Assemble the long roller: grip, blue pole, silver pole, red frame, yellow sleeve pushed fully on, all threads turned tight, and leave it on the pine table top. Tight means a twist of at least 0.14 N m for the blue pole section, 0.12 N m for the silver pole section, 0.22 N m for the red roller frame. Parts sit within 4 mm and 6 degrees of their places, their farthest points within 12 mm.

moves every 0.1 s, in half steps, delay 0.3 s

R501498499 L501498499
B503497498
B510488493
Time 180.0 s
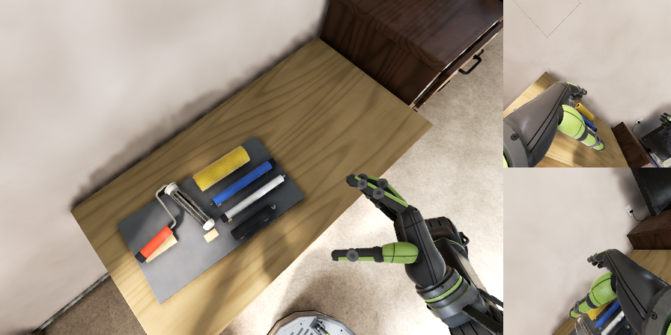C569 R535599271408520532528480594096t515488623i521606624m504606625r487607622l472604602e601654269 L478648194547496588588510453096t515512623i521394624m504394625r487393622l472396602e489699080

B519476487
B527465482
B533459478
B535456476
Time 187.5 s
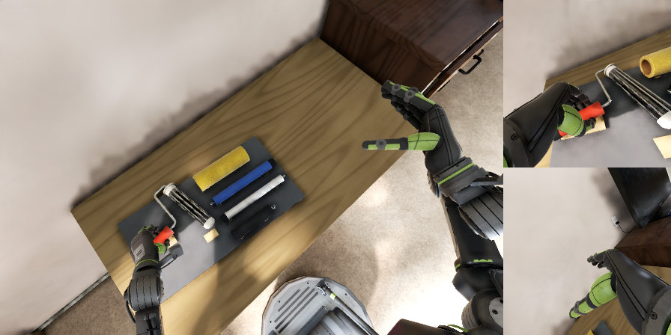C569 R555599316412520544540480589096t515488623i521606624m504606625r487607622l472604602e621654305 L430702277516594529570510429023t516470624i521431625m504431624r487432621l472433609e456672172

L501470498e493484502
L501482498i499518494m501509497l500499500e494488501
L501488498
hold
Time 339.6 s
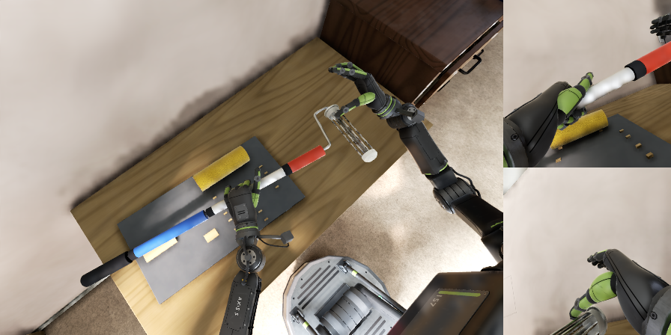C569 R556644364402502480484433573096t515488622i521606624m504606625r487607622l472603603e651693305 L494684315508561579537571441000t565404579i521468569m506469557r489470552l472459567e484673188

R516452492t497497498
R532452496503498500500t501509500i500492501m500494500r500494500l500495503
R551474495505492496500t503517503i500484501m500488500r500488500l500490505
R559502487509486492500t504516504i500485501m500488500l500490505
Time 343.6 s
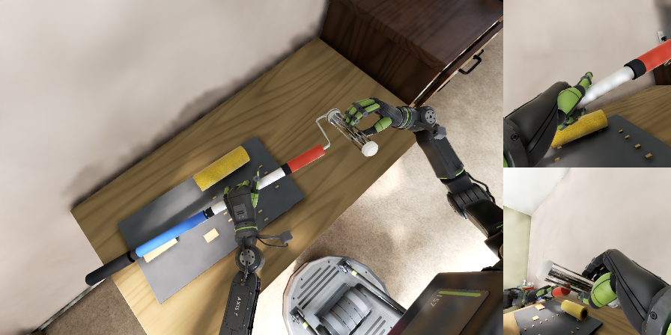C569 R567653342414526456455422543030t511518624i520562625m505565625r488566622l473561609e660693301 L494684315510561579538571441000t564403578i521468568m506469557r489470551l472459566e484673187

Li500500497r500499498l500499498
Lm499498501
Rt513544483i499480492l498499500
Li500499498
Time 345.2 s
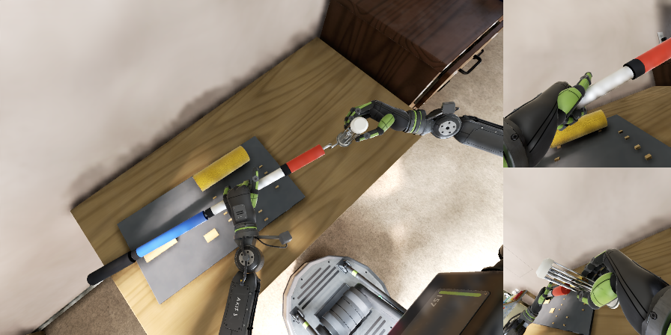C569 R566653342414526456453493588030t513518624i521562625m505565625r487566622l471560609e688651311 L494684315511561579539570440000t563402578i522468568m505470557r489471550l472460567e484673187

hold
R502498497497502498500
R502496497
R504496498t515544482
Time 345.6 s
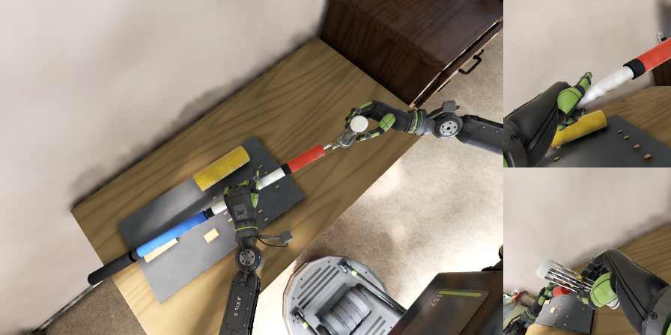C569 R567653342414525456453494588030t513518624i521563625m504565625r487566622l472560610e689649311 L494684315511561579539570440000t563402578i522468568m505470557r489471550l472460567e484673187

hold
L500496497502498507500
L500496497
L500498497501498506500
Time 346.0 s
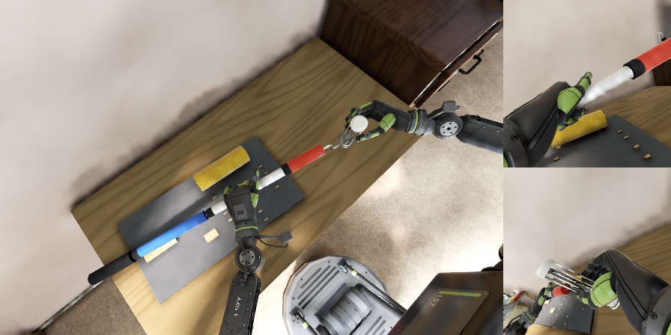C569 R567653342414525456454494588030t514518624i521563625m503565625r487566622l472560610e689648311 L494684315511561579539570440000t563402578i522468568m505470557r489471550l472460567e484673187

L500496497
Li500498501m500498503r500498504l500499500
Li500498500m500498502
Li500498499m500498501r499498502
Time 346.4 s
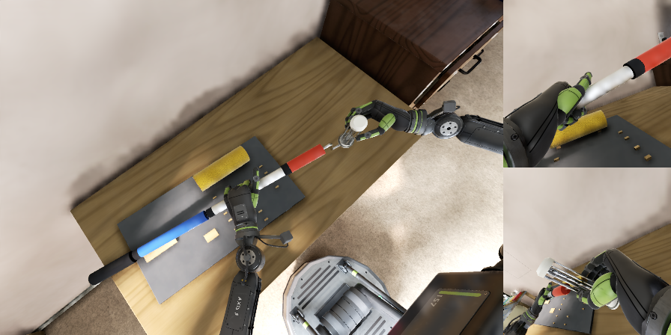C569 R567653342414525456454494588030t514519624i521563625m503565625r487566622l472560610e689648311 L494684315510560579539571441000t563402578i522468568m505470557r489471550l472460567e484674188

Rt511543483i499477491m501489496 Lm500498500
R502496497t508542484 Li500498497m500498499
Lr500498500
Li500500494m500496498r500498495l500500495
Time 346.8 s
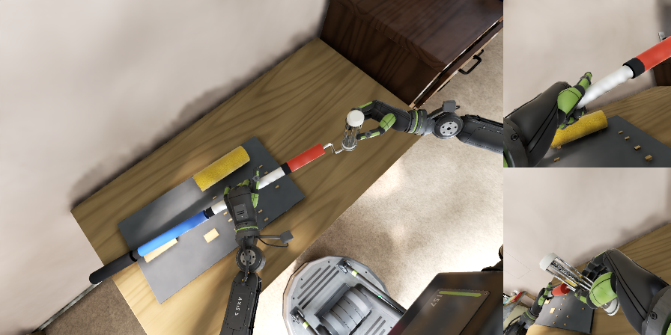C569 R567653342414525457454495589030t520519624i521564626m503564625r487562621l472560610e689648311 L494684315510560579539571441000t563402578i522467569m505469559r489471554l472459568e485674188

R502498497491502496500t506543483
R501496496471506486500
R501496496457510478500
R502498497459512478500 Lm500497500
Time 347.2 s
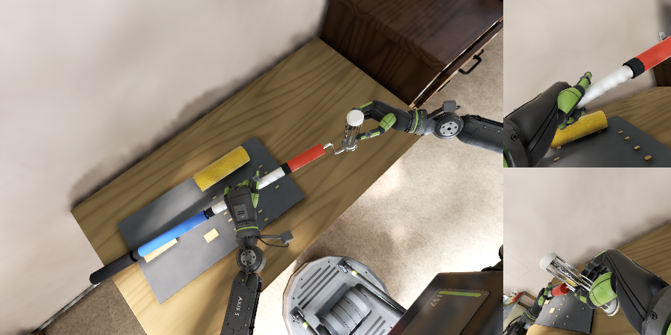C569 R567653342414526457454495589029t520519624i522564626m504564625r487562621l472560610e689648311 L494684315510560579539571442000t562402577i521467569m505469558r489470553l472459568e485674188

R501498498472510484500 Ll499499496
R501496498483506493500m500487495
hold
hold
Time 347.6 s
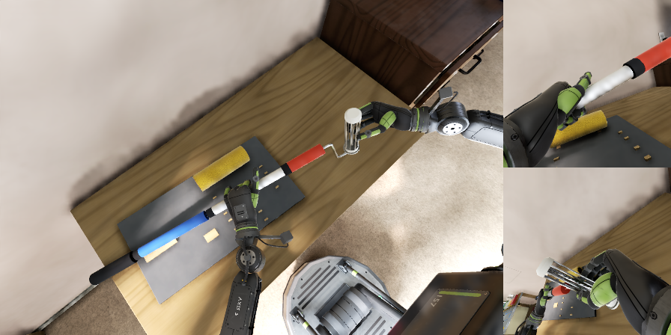C569 R567653342414526457462524589030t514519624i522563625m504565626r487566622l472560610e689643312 L494684315510560579539571441000t562402577i522468567m506469556r489471551l472461566e485674187

Rt513545482i498479491l500499499
Ll500499496
R501498498497500500500
R501498498503498502500
R502498497505498504500t508526494i500488496m501493497r500495499
Rt501502500i500499500m500499500r500499500
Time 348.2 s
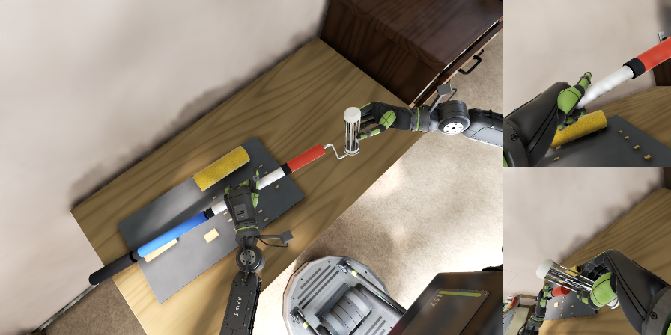C569 R567653342414526457464527589030t513519624i520563625m503565626r487566622l472560609e688643313 L494684315510560579539570441000t562402577i522468567m506469556r489471550l472461566e484674188

R502496497t500498500i500502500m500502500r500502500l500502500
Rt501497499i500504500m500504500r500504500l500505500
Rt502495499i500510500m500509500r500509499l500511501
Rt502491499i500516500m500515499r501511499l500521501
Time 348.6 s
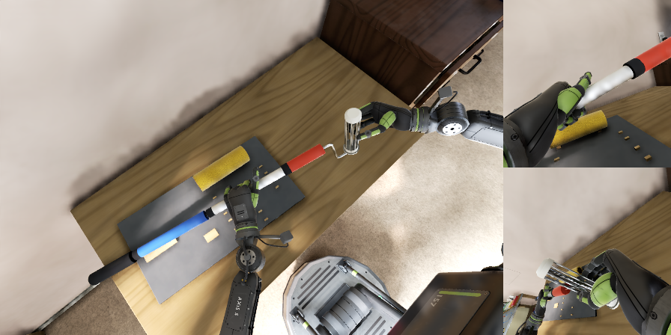C569 R567653342413525457462523590032t513517625i521563625m504565626r487566622l472559609e689643312 L494684315510560579539571441000t563402577i522468567m506469556r489471551l472461566e484674187

Rt501496500m500511499r501511499l500516500
Rt501501501i500507500r500506500l500511499
Rm501500500r500502500
Rt500503500 L501496496497500500500
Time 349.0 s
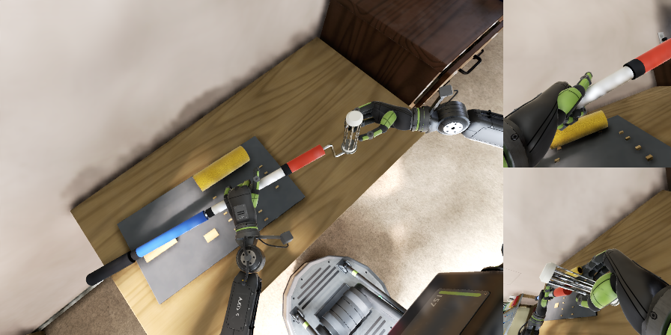C569 R567653342413525457462524589048t514511624i520574626m503575626r487576622l472572610e689643312 L494684315509560580538572442000t563402578i521468567m505469557r489471551l472461566e485675187

hold
Rt500501500
Ri501500500
hold
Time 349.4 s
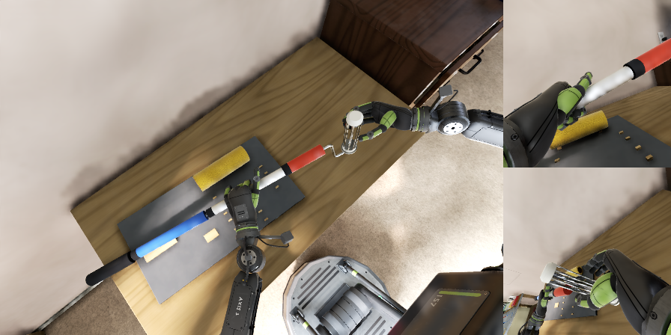C569 R567653342414525456462524589053t515512625i520581626m504580625r488581621l472583609e689643312 L494684315509560580538572442000t563402578i521468567m505469557r489471551l472461566e485675187

hold
Re494518501
hold
R500498497e493530500
Re491540498
Re490542497
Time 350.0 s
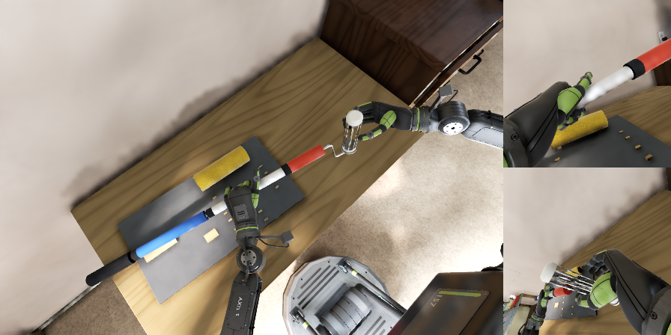C569 R567653342414525456462524589052t515513624i521581626m504580625r488581621l472583609e689644312 L494684315509560579538572442000t563402578i521468567m505469557r489471551l472461566e485674187

R502496497e491542496
R516494505e499528492
R533490512e516504485
R546482519502500504500e525490479
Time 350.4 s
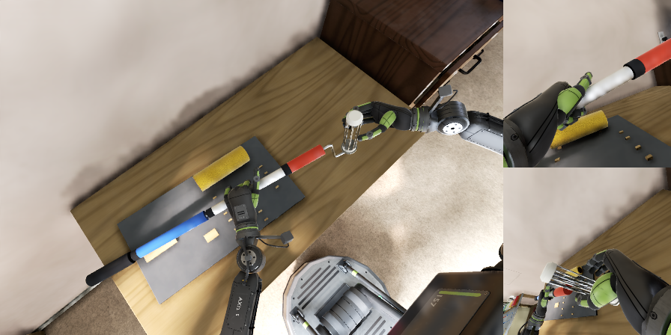C569 R567653342414525456462524589052t515513624i521581626m504580625r488581621l472583609e687651312 L494684315509560579538572442000t563402578i521468567m505469557r489471551l472461566e485674187

R552480521504500508500e526510472 L501492496498500499500
R537488514504502518500 L499480492500502497500
R515498503507504528500 L497462488501502496500e485474494
R502498497507506528500 L495442484502502491500e478460489
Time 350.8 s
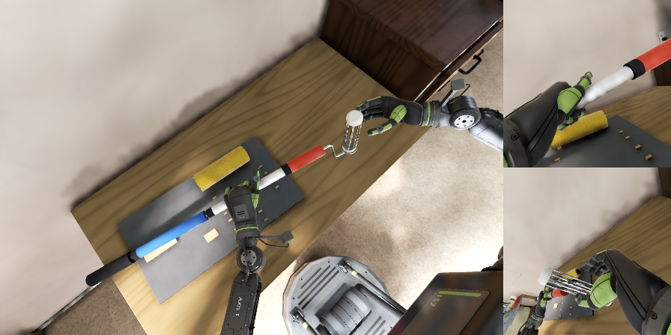C569 R575651345413524457462523590052t515513624i521581626m504580625r488581621l472583609e690653309 L494684315509560579538572442000t563402578i521468567m505469557r489471551l472461566e485674187

R499498494506506522500 L494428478502504487500e475448484
R492502487505502514500 L493414472503506485500e473440480
R484502478 L491406471505506484500e474434478
R476504472502502501500 L491402471505504484500e476432475
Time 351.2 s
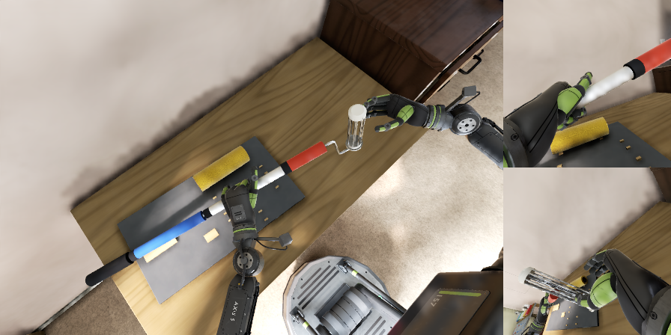C569 R578650347409510461462512592052t515513624i521581626m504580625r488581621l472583609e690667302 L493674313514558581542570442000t563403578i521468567m505469557r489471551l472461566e482670186

R469506468500504500500 L491400471505504484500e481432476
R462512457499504502500 L490402470505506484500e485434474
R456512448500504503500 L488400472506506482500e487434473
R453512443 L488402472506506482500e491434476
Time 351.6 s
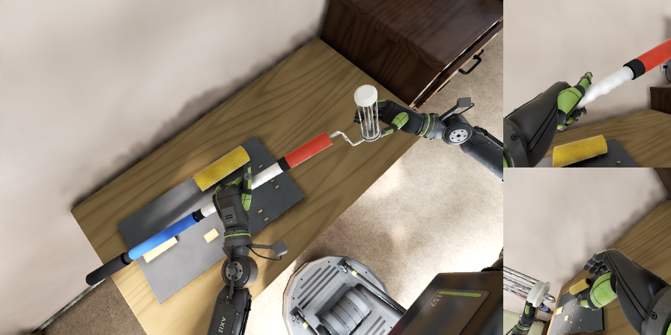C569 R574651343408507462463508592052t515513624i521581626m504580625r488581621l472583609e690670300 L492654307524551583549567444000t563403578i521468567m505469557r489471551l472461566e477658181

R450512446500504503500 L487404471504506481500e495436474
R450512446500504503500 L486402472504506481500e497430478
R449514445500504503500e457554491 L486402472506506482500e501432476
R449514445502506501500e423578463 L488404472506506482500e503434475
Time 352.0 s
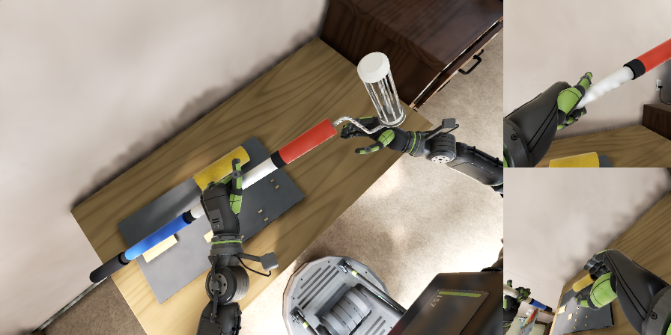C569 R564654332407505464465508593052t515513624i521581626m504580625r488581621l472583609e686674301 L490632301535542584556562446000t563403578i521468567m505469557r489471551l472461566e475645175

R451512445503504502500e407592441 L487400473507506480500e507430478
R451514445500504503500e416572446 L487406473507506478500e511428478
R450514446500504503500 L487404473507506478500e517420477
R453512449500504503500 L491408476507506478500e524410478
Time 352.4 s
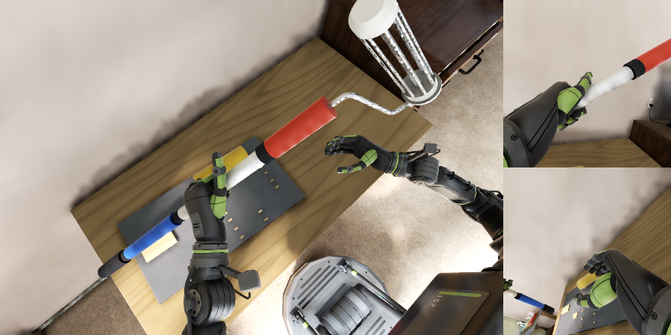C569 R552658320405503468468507595052t515513624i521581626m504580625r488581621l472583609e670692295 L487611296545530584563556446000t563403578i521468567m505469557r489471551l472461566e475631170

R457512451500504503500 L491410478508506476500e531406481
R457512451500504503500 L493410480509506474500e533410485
R453514449500504503500e444524444 L494404478508510469500e538412488
R452514447502504501500e454516459 L494408481509510467500e530438492
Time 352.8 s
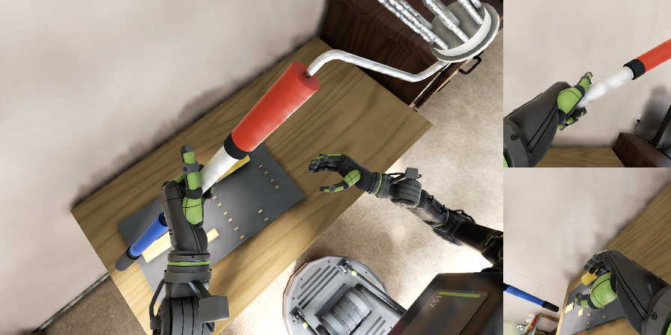C569 R542661310404502470471506595052t515513624i521581626m504580625r488581621l472583609e653706283 L484593291553518583570547446000t563403578i521468567m505469557r489471551l472461566e478615165

R452514447500504503500e461510469 L497428488508508469500e519464501
R452514447500504503500e464508471 L500438493510508470500e509482504
R453514446500504503500e464506471 L504450498511508471500e498498509
R453512449500504503500e465504477 L512460504511508471500e491512513
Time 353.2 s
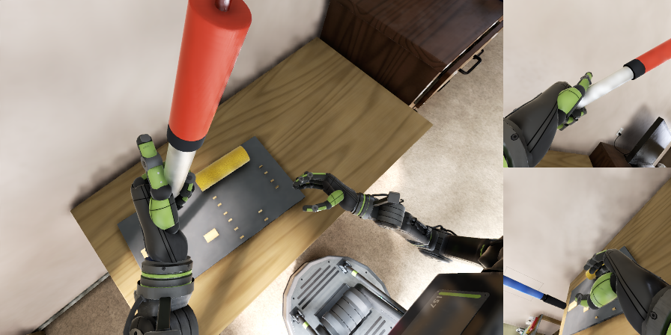C569 R529665297403500474474505596052t515513624i521581626m504580625r488581621l472583609e641711271 L481572286560495580576533445000t563403578i521468568m505469557r489471551l472461566e484600162

R455512452500504503500e465502474 L517468507511508471500e485520517
R462512457e468502462 L520482510508508472500e489514515
R470510463502502501500e471500454 L525490511508506476500e499498512
R477506471502502501500e478500466 L526494512506504482500e503488510
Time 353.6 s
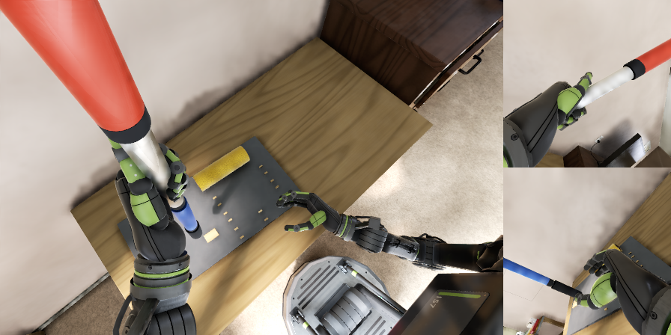C569 R518668286403498477477504597052t515513624i521581626m504580625r488581621l472583609e633713265 L481561285561473575579520442000t563403578i521468568m505469557r489471551l472461566e484600164

R484504478e483498483 L521496508504504488500e504486508
R492502487499502502500e490498497 L515498506502502494500e504490505
R496500495e495500506 L509496504500500497500e500496503
Re497500510 L506496502500500500500
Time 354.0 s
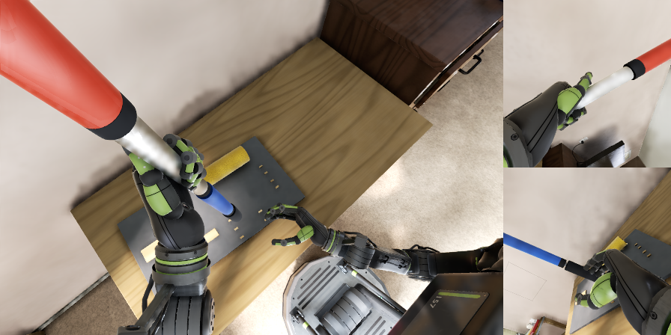C569 R511670279402497479478503598052t515513624i521581626m504580625r488581621l472583609e627713257 L484560287559460570579510440000t563403578i521468568m505469557r489471551l472461566e483600167

R503498500
hold
hold
hold
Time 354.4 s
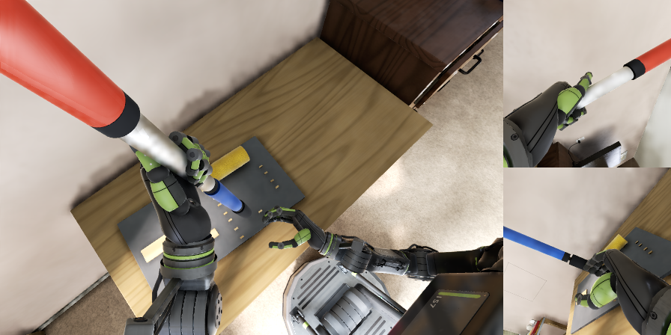C569 R509671277402497480479504598052t515513624i521581626m504580625r488581621l472583609e625713257 L485560288558456569579508439000t564403578i521468567m505469557r489471551l472461566e483599168

hold
hold
R503498502 L509494502
hold
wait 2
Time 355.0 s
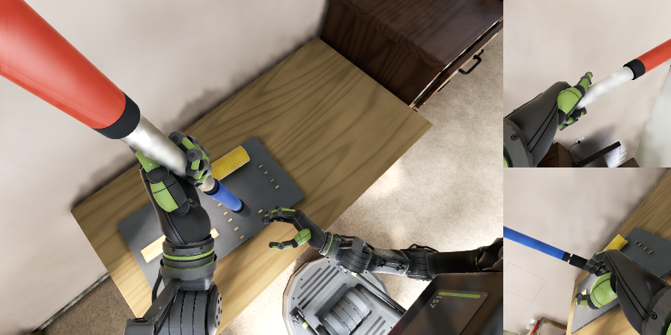C569 R509671277402497479479504598052t515513624i521581626m504580625r488581621l472583609e625713257 L485560288558456569579509439000t564403578i521468567m505469557r489471551l472461566e483599168

hold
Rt501500500i500501500 L506496499
Rt518509500i500510499m500506501r500501500
Rt544531492i502534493m499526502r499511500l499504499
Rt552554476i504551481m500548495r498530498l495515495
Rt533567459i504543478m500554484r496547488l492524490
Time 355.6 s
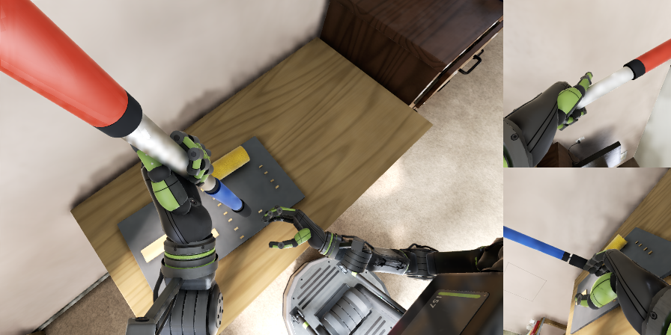C569 R509671278402497479479504598052t515513624i521581626m504580625r488581621l472583609e625713258 L486560288558456569579509439000t564403578i521468567m505469557r489471551l472461566e483599168

Rt496564456i503526481m501544476r496548477l491528484
Rt489537472i502512489r497531480l493524483
Rt485517489i501507493m500511489r499514488l496513488
Rt492504499m500504496r499505495l498507492
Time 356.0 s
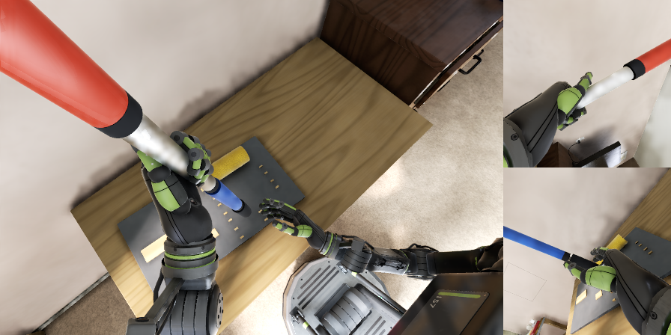C569 R509671278402497479479504598050t573564602i525630610m504628621r485613619l467598604e625713258 L486560288558456569579509439000t564403578i521468567m505469557r489471551l472461566e483599168

R498502503t494503500r500502498 L509496502
R469520519502498504500t497501500e485496527 L517496507
R439536525503498510500e467490538 L525496516
R426532500e448486524 L526496522
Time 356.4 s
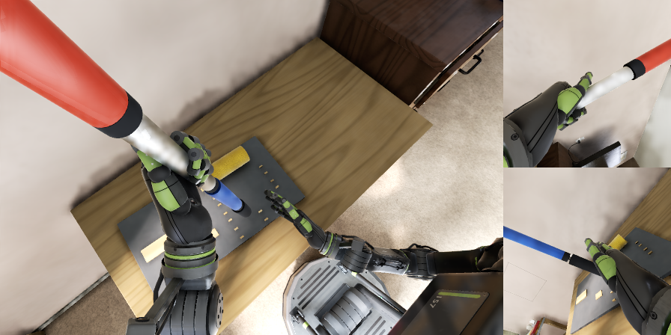C569 R509671278402497479479504598030t558603574i527643598m504653602r483644599l461620589e625713258 L486560288558456569579509439000t564403578i521468567m505469557r489471551l472461566e483599168

R420518471e434482516 L524496518
R416508476e425474532
R416504500e424464553 L508492499502502494500
R420500538e429452577
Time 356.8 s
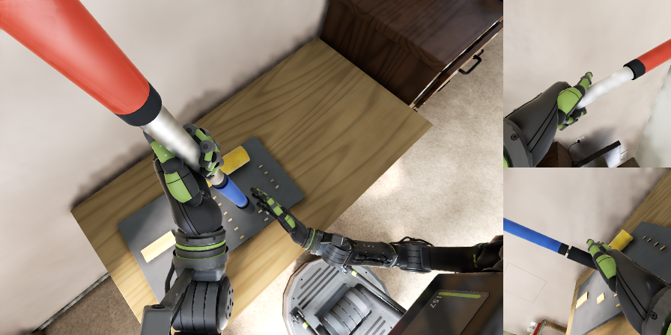C569 R498677280403493478478502598029t555604574i527643597m504653602r482645598l461621587e619711263 L489560292558456569579509439000t564403578i521468568m505469557r489471551l472461566e485595171

R428498568l498499500e437440590
R431498581l497499500e442432586
R431496581l497499499e440430565 L507490500502504477500
R432490582l498500498e438446517 L507490498
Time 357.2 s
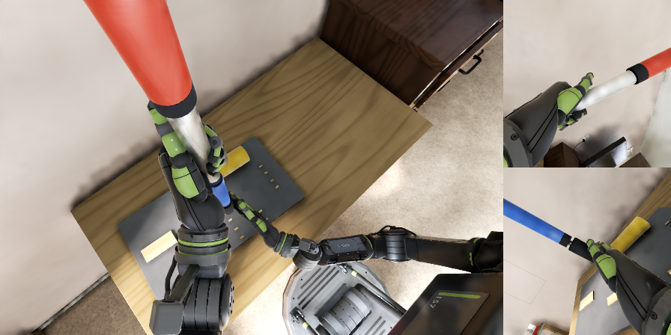C569 R479678281402493480480501598029t555604574i527643597m504653602r483645598l462624585e603703274 L490561292561463570579514440000t565404579i521470569m505470558r488471551l472460566e485595171

R446490577l500500499e445466480
R495492561t499501500l501500500e489488505
R543488546e535500548
R563490526500502500500l500503496e554514545
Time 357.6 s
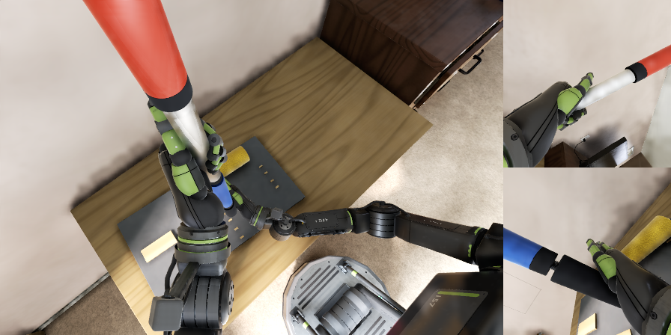C569 R464678300403492479479501598029t556604574i527643597m504653602r483645598l460621587e590690286 L491561293560463571579513440000t565404579i521469569m505470558r489471551l472461566e485595171

R565490506e551528515
R561490495t501500500e549536494
R561490488e551534495
R572494466t501499500e561534498 L502496497500500497500
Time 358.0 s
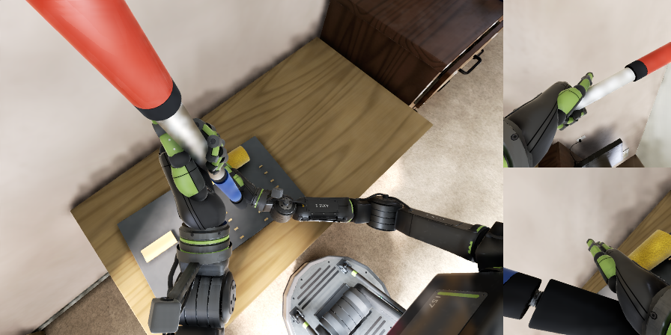C569 R468676310403493478478502598029t555604574i527643597m504653602r483645598l461620589e595690292 L491560293559458569579511439000t565404579i521468568m505469557r489470551l472461566e485594172

R581496440e567536490 L504496501
R580498425e561536478
R575500418t498501500e554536467
R563502410t498501500e545534456
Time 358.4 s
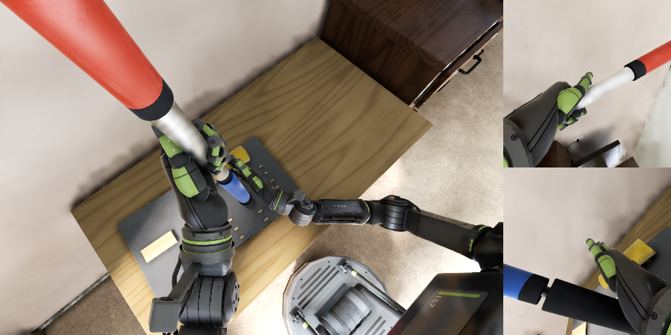C569 R482675306402493479479502598030t557604574i527643597m504653602r483645598l461620589e607697292 L490560292558455569579508439000t564403578i521468568m505469557r489471551l472461566e485594171

R543504410t498501500e525528449
R491508424t501500500e482516447 L503496500498500503500
R440510446t501500500e441500455
R416508476l499502497e422480488
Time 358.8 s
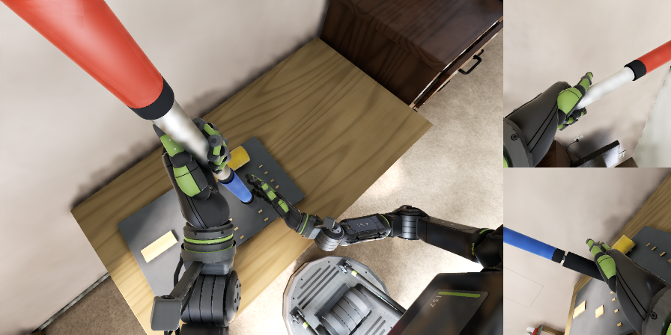C569 R498676289402494479479502598029t556604574i527643597m504653602r483645598l461620588e619705285 L491560292558455568579508439000t564403578i521468568m505469557r489471551l472461566e485594171

R412506505t499500500e422460529
R420502541e429446557
R430498568l497500499e440438565
R434496580l497500498e446440547
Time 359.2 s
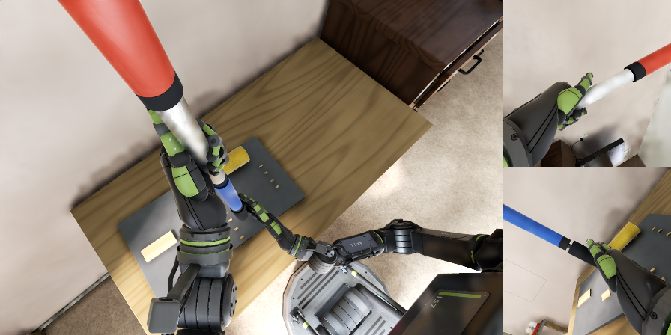C569 R489678277402494479479501598029t556604574i527643597m504653602r483645598l461623585e610705277 L490560292559461570579510439000t564404579i521468569m505469558r489471551l472461566e485595171

R433492582t499500500l498501497e445458507
R432490579t499500501l500500499e440472471
R446494574t501500501l501500500e444478461
R494492562l501500500e488488503
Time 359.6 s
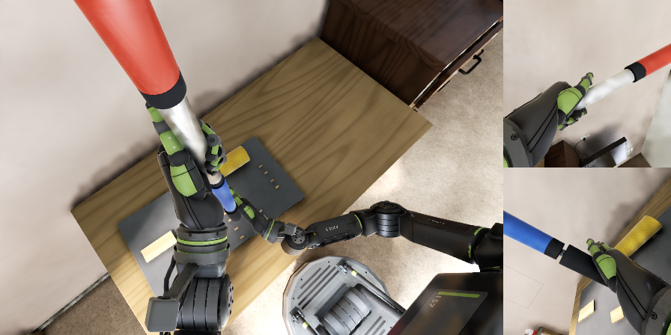C569 R472678291403493479479501598029t556604574i527643597m504653602r483645598l460622587e597693289 L490561293560463571579511439000t565404579i521468569m505469558r489470551l472461566e485595171

R542490548t499500500l501500500e534502545 L509492502506502485500
R564488527t500500499l500503496e551518535
R565488506t499500500e552530511
R562490496e550530507
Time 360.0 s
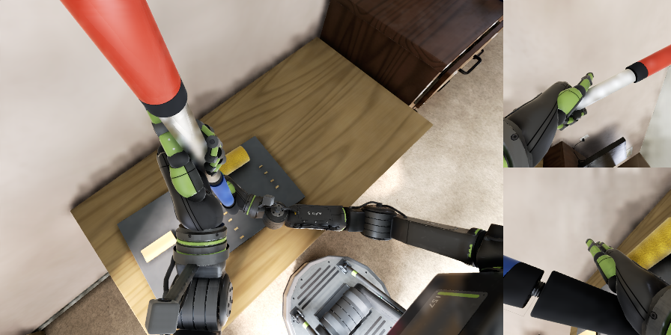C569 R461677305403493478477502597030t557603575i527643597m504653602r483645598l460620589e589688287 L490560292560462570579512439000t565404579i521469569m505470558r489470551l472461566e485595171

R554492495 L501496496499500494500
R532494496
hold
hold
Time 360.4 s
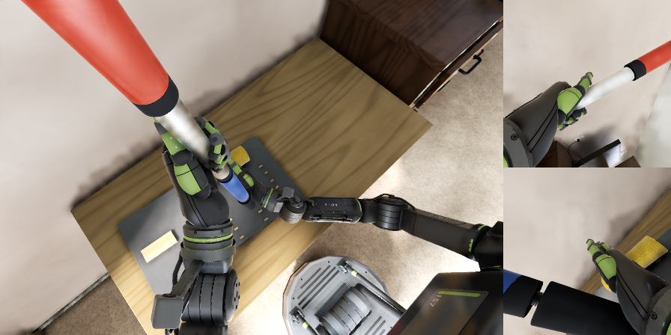C569 R475676310403493479479502598030t556604574i527643597m504653602r483645598l461620589e601693293 L491560293558456569579509439000t564403578i521468568m505469557r489471551l472461566e485594171

hold
L506494499498500503500
R517496487
R550496462
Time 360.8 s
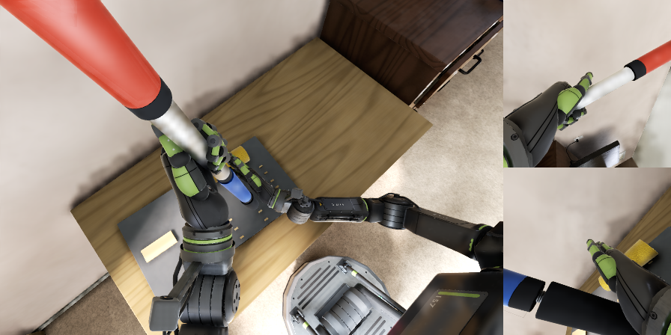C569 R479675309403493479478502598030t555604575i527643597m504653602r483645598l461620588e604695294 L490560292557455569579507439000t564403578i521468568m505469557r489471551l472461566e485594171

R575498438e559532491
R578498424e560532482
R571498416e550532469
R562502409e541532458
